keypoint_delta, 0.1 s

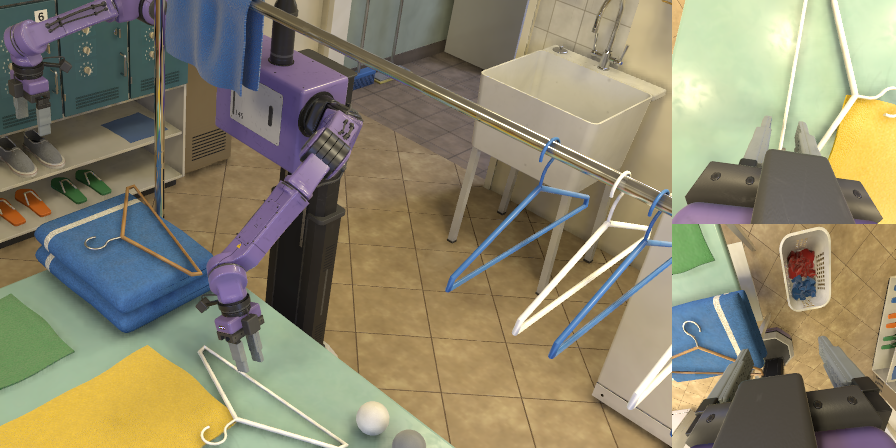R -620 1014 1845, 0 100 0, -71 0 70, 94. L -40 1284 1366, 30 92 -23, -63 1 -78, 35. Camera 1335, 6 55 83, 99 -11 0

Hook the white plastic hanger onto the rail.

R500500501 L501509496503497495503498496
